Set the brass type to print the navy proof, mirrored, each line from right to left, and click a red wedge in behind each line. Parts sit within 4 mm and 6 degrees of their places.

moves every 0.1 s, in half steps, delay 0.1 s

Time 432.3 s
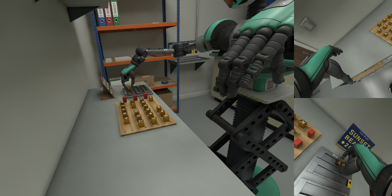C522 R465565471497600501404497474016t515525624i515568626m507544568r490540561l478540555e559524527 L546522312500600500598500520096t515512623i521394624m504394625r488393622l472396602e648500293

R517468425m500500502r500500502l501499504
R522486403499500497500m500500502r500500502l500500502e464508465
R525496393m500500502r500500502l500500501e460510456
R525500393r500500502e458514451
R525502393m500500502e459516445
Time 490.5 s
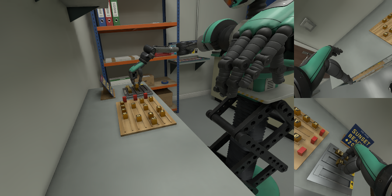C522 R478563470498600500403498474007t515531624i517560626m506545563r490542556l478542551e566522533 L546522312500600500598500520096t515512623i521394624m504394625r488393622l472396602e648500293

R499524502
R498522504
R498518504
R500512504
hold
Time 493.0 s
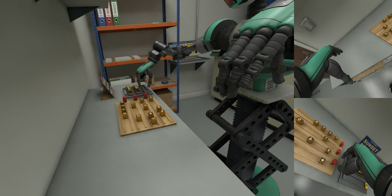C522 R494560440499600500403499474015t515526624i515569625m507543574r490540566l479539559e555529522 L546522312500600500598500520096t515512623i521394624m504394625r488393622l472396602e648500293

R528518451
R516524474
R506518492
R501508498
hold
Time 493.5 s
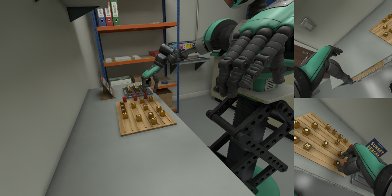C522 R500564429500600500403500474015t515526624i515569625m507543574r490541566l479539559e550533515 L546522311500600500598500520096t515512623i521394624m504394625r488393622l472396602e648500293

hold
R500516500500498500500
R497530501
R497538501
R500532500
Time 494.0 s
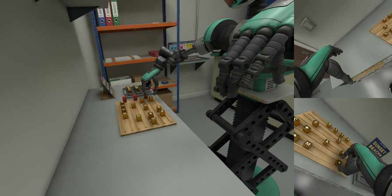C522 R500568429500600500404500473015t515526624i515569625m507544574r490541566l479539559e551534515 L546522311500600500598500520096t515512623i521394624m504394625r488393622l472396602e648499293

R501520498
hold
R500500500
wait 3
Rt500505500i500495500
hold
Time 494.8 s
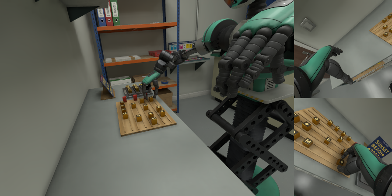C522 R500572429500600500404500473015t515526624i515568625m507544574r490541566l479539559e552536515 L546522311500600500598500520096t515512623i521394624m504394625r488393622l472396602e648499293

Ri500495500
Rt499504500i500495500
Rt499504500i500494500
Rt500502499i501496499
Rt501509497i501491497m500500498r500500498l500500499
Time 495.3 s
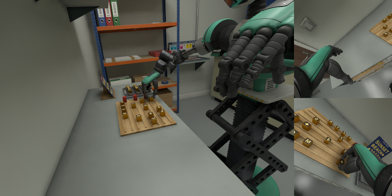C522 R500572429500600500404500473007t515530625i515562626m507544574r490541566l479539559e552536515 L546522311500600500598500520096t515512623i521394624m504394625r488393622l472396602e648499293

Rt502515495i502486495m500500497r500500497l500500497
R500488500t502517494i502485494m500500497
R500466500t502518495i503483494m500500497r500500497l501501497
R498446504t502517495m500500497r500500497
R495434509m500500497l501501498
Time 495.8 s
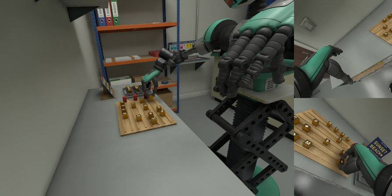C522 R500568429500600500404500473006t515532624i515561625m507544570r490540562l479540556e551535515 L546522312500600500598500520096t515512623i521394624m504394625r488393622l472396602e648500293

R485438528m500500497r500500497l500500498
R472454553
R459476578m500500497r500501497l500500498
R452490588499500502500e538468552
R449498593499502502500m500500497r500501498l500501498e542468549
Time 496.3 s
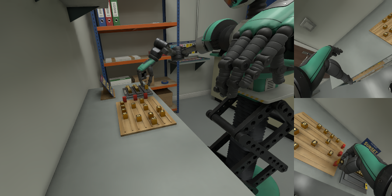C522 R493556441499600500404500473006t515532624i516561625m507544566r490541558l479540553e553529520 L546522311500600500598500520096t515512623i521394624m504394625r488393622l472396602e648499293

R449500593501502503500
R452506588501502503500
R458518575m500501499r499501499l500501499
R469526554
R484532530499500502500
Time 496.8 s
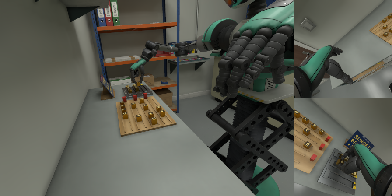C522 R481559462498600500403498475006t515532624i516561625m507545563r490542556l478542551e562523530 L546522312500600500598500520096t515512623i521394624m504394625r488393622l472396602e648499293

R494528511
R499514502
hold
hold
R502508501
R502518501
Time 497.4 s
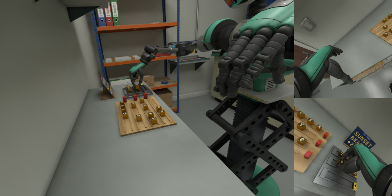C522 R479563464497600500403497475006t515532624i516561625m507545563r490542556l478542551e564523531 L546522311500600500598500520096t515512623i521394624m504394625r488393622l472396602e648499293

R502524501
R500522500
R499522502
R500520504
hold
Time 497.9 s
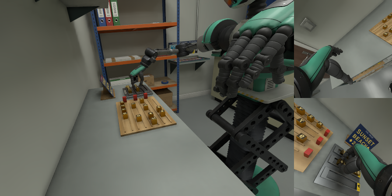C522 R479569465497600500403497475006t515532624i516561625m507545563r490542556l478542551e565524531 L546522312500600500598500520096t515512623i521394624m504394625r488393622l472396602e648499293

Rt503517495r500501500
R500500500
hold
hold
hold
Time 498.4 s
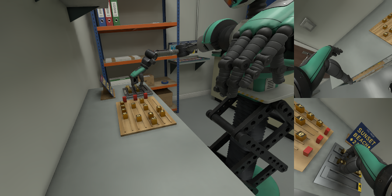C522 R479570465497600500403497475006t516532624i516561625m507545563r490543556l478542550e565525531 L546522311500600500598500520096t515512623i521394624m504394625r488393622l472396602e648499293

Rt501508498i501491498
R500502500t500499500i500499500
Ri500501500
Rt500499500i500501500
Rt500498500i500502500
R500494500t500497500i500502500
R500476500t500495500i500505500m500499504r500498503l500499503
R500454496t500497500r500497504
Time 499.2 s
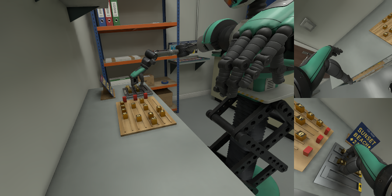C522 R479570465497600500403497475011t516528624i515564626m507545563r490543556l478542550e565525531 L546522312500600500598500520096t515512623i521394624m504394625r488393622l472396602e648499293

R505446478m500498508r500498506l501498506
R510450455m499499507r500500504l501499503
R517468425t499500500m499500503r500500503
R523486406501500498500m500500502r500500502l500500502e451522456
R525498393m500500502r500500502e445526446
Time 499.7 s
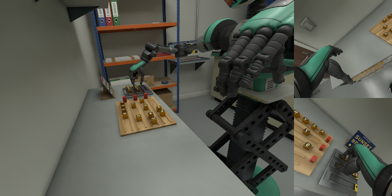C522 R481559457497600500403497475015t515525624i515569626m506543571r490541563l479540556e561525528 L546522312500600500598500520096t515512623i521394624m504394625r488393622l472396602e648499293

R526498391r500500502e445526437
R526500391m500501502r500500502l500500502
R526500391
R526504391
R526502391499498497500l501499501
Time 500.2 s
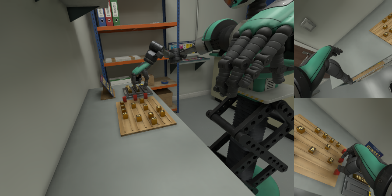C522 R488559429498600500403498475016t515525624i516569626m506543574r490540566l478540559e547532511 L546522312500600500598500520096t515512623i521394624m504394625r488393622l472396602e648500293

R525500393e460510413
R526500394e463504411
R526500391e470504407
R525502393e478504405
R525504400e484502410
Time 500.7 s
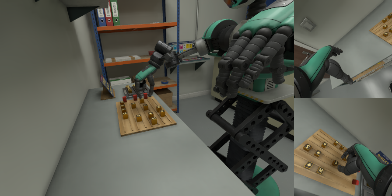C522 R494560402500600500403500474016t515525624i516569626m506544574r490540566l479539560e537535489 L546522312500600500598500520096t515512623i521394624m504394625r488393622l472396602e648500293

R521506414500500500500e491500423
R515518442
R507522470
R503520490
hold
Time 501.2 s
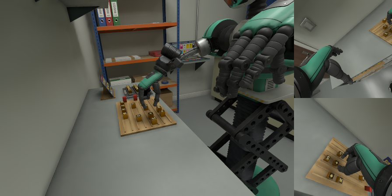C522 R499563383500600501403500474016t515525624i516569626m506544574r490540566l479539560e535536472 L546522311500600500598500520096t515512623i521394624m504394625r488393622l472396602e648500293

hold
hold
R500516500
R500530500
R500538500
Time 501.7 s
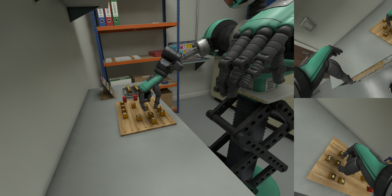C522 R499566383500600500403500474016t515525624i516569626m506544574r490540566l479539560e536537472 L546522311500600500598500520096t515512623i521394624m504394625r488393622l472396602e648500293

R500532500
R500520500
R499506502
R499500502
hold
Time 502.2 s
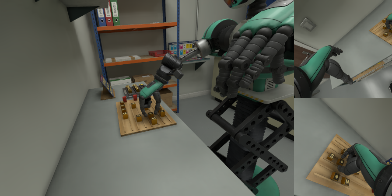C522 R499572383500600500403500474016t515525624i516569626m506544574r490540566l479539560e537540472 L546522311500600500598500520096t515512623i521394624m504394625r488393622l472396602e648500293

Rt500503500i499495499
Rt500505500i500493499
Rt500505500
Rt500505500i500495500
Rt500502500i500498500
Rt501505498i501495498m500500499r500500499l500500499
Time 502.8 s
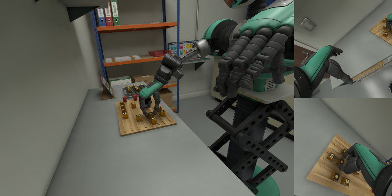C522 R499572383500600500403500474008t515530625i515563625m506544574r490540566l479539560e537540473 L546522311500600500598500520096t515512623i521394624m504394625r488393622l472396602e648500293

Rt501512496i502489496m500500497r500500497l500500497
Rt502517494i503485494l501500497
R500494500m500500497r500500497l501501497
R500472500i502485495m500500497r500500497l501501497
R501448503m500500497
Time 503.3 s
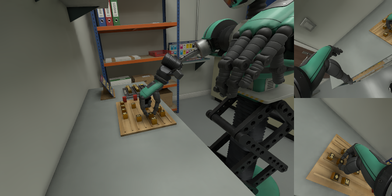C522 R499572383500600500403500474006t515532624i516561625m506544571r490540563l479539557e537540472 L546522311500600500598500520096t515512623i521394624m504394625r488393622l472396602e648500293

R498432512m500500497r500500497l500500498
R498432530e489470521
R491448563m500500497r500501497l500500498e494478554
R489472594e505490584
R486490612m500500497r500501498l500501498
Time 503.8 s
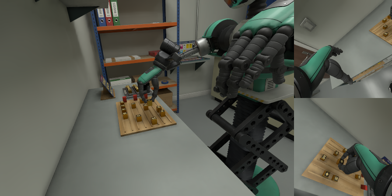C522 R498557389499600500403499474006t515532624i516562625m507544567r490540559l479540553e535534477 L546522311500600500598500520096t515512623i521394624m504394625r488393622l472396602e648500293

R485496619500500500500
R486500617
R486500617t501514496m500501498r500501499l500501499
R486500617502500501500e551480601
R486500617e556474600
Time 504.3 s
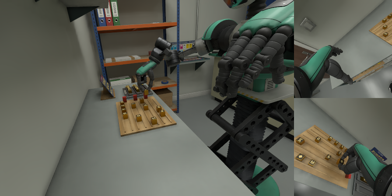C522 R494556418499600500403499474006t515532624i516562625m507544563r490541557l478541551e543534503 L546522312500600500598500520096t515512623i521394624m504394625r488393622l472396602e648500293

R486500617t501515495r499501499e561470593
R486500617e567468587
R486500617
R486500617500502500500
R486500617
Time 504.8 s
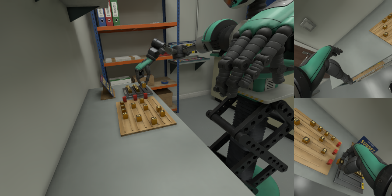C522 R490556448498600500403498474006t515532624i516561625m507545562r490543556l478541551e559526526 L546522312500600500598500520096t515512623i521394624m504394625r488393622l472396602e648500293

R485500619
R485500619
R487500615
R487508606
R490518592
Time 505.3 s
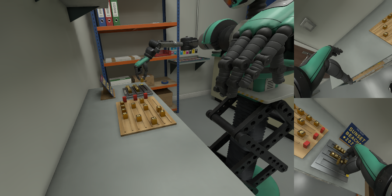C522 R487557478498600500403498475006t515532624i516561625m507545562r490543556l478541551e576513539 L546522312500600500598500520096t515512623i521394624m504394625r488393622l472396602e648500293

R493528560501500503500
R496534529
R498524508
hold
R501500498
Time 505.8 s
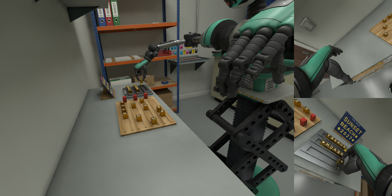C522 R485563492497600501403497475006t515532624i516561625m507545562r490543556l478541551e582507541 L546522312500600500598500520096t515512623i521394624m504394625r488393622l472396602e648500293

hold
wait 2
R502508501
R502516501
R502522501
R502522501
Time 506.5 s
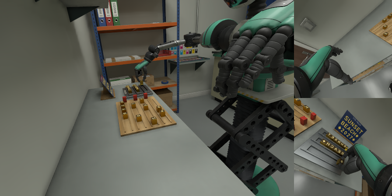C522 R485565492497600501403497475006t515532624i516561625m507545562r490543556l478541551e582507541 L546522312500600500598500520096t515512623i521394624m504394625r488393622l472396602e648500293

R501522503
R500520504
R500514504
hold
hold
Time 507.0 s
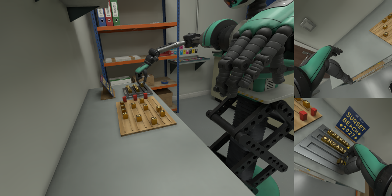C522 R485570493497600501403497475006t515532624i516561625m507545562r490543556l478541551e582508541 L546522311500600500598500520096t515512623i521394624m504394625r488393622l472396602e648500293

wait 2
R500500500t502511497i502488496
Rt501504499i501496499
Rt500499500i500501500
Rt500499500i500501500
Rt500498500i500502500
R500496500t500498500i500502500
R500476500t500497500i500503500
R498454495t500497500m500499503r500499502l500499501
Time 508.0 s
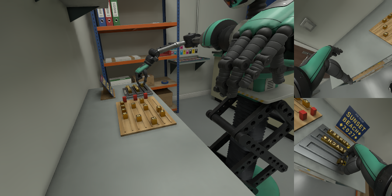C522 R485570493497600501403497475010t515529624i516565625m507545562r490543556l478541551e582508541 L546522312500600500598500520096t515512623i521394624m504394625r488393622l472396602e648500293

R495446475m500499506r501497503l501498505
R489450449t500498500i499501500m500500507r500498506l500499504
R480470422499500497500i499501500m500500506r500499504l500499503
R475486401m499500505l501499504e427564464
R474498391i500501500m499499504r500500502l501499504e420562454
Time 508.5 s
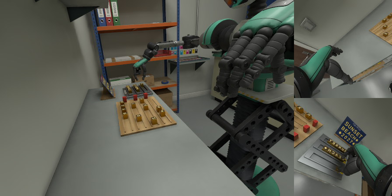C522 R483559484497600500403497475015t515526624i515567625m507544570r490540561l478540555e577513539 L546522312500600500598500520096t515512623i521394624m504394625r488393622l472396602e648500293

R473500388m500500502r500500502
R475502389m500500502r500500502
R475500389500498500500r500500502l500500501
R475500389r500500502
R475502389r500500502
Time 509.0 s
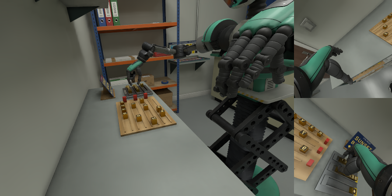C522 R476559456498600500403499474015t515526624i515569625m506543574r490540564l478539559e557527524 L546522312500600500598500520096t515512623i521394624m504394625r488393622l472396602e648500293

R475502389500500500500
R475500389e443510411
R475500389500500500500e448502409
R476500392500500500500
R477504398
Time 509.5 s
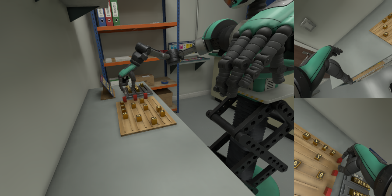C522 R469560427500600500403500474015t515525624i515569625m506543574r490540566l478539559e541532502 L546522312500600500598500520096t515512623i521394624m504394625r488393622l472396602e648500293

R480508410
R486518441
R494524469
R497518492
hold
